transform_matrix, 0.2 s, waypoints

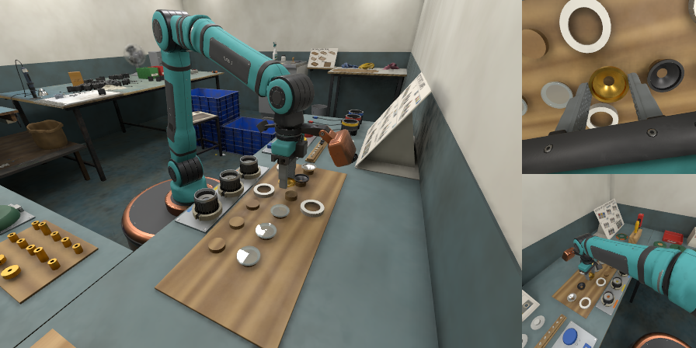R 571 -416 54, 0 0 -100, 33 94 0, 46. Camera 586 -986 391, -13 86 -49, 99 14 -2
matrix: -0.944 0.330 0.003 0.571 0.330 0.944 0.003 -0.416 -0.002 0.004 -1.000 0.054; gripper: 0.046

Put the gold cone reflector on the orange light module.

matrix: -0.944 0.331 0.003 0.524 0.331 0.944 0.002 -0.375 -0.002 0.003 -1.000 0.083; gripper: 0.039
